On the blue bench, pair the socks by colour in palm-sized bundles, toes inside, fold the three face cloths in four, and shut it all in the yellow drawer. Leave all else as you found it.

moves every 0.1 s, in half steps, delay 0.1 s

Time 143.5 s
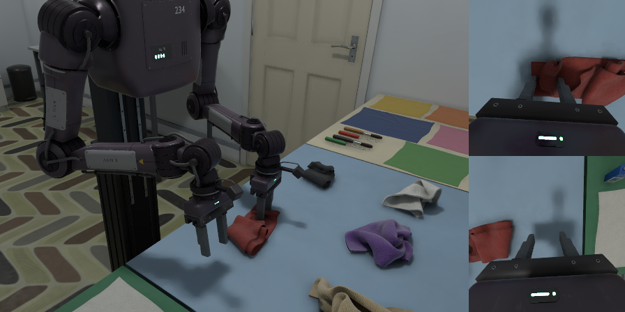C525 R490639423513598483439495421050e398599458 L523656482499600496452496412039e474600559

L496506498
L496506498503500501490
L495506496503500501490
L496508498502500499495
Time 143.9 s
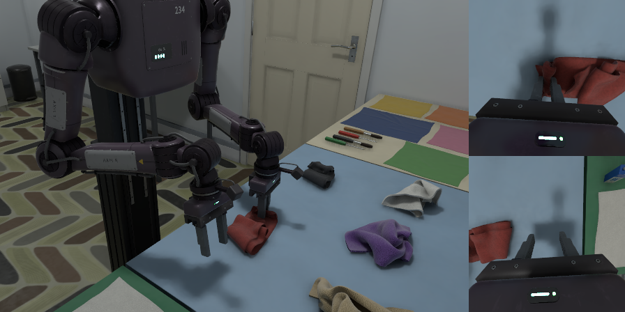C525 R490639423513598483439495421050e398599458 L522656480499600497452497412012e475600559

L495508496
L493506497
L493508497
L495508496
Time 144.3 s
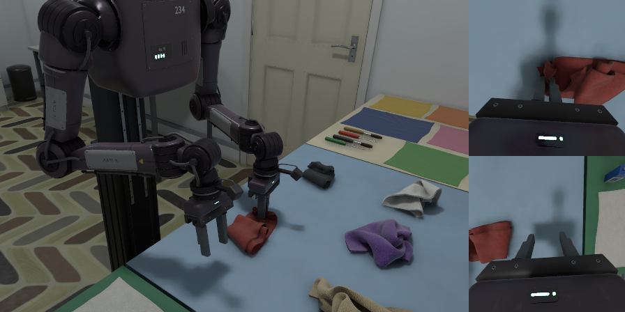C525 R490639424513598483439495421050e398599458 L522656479500600498452498412008e476600559

hold
hold
hold
L493488497506500498500
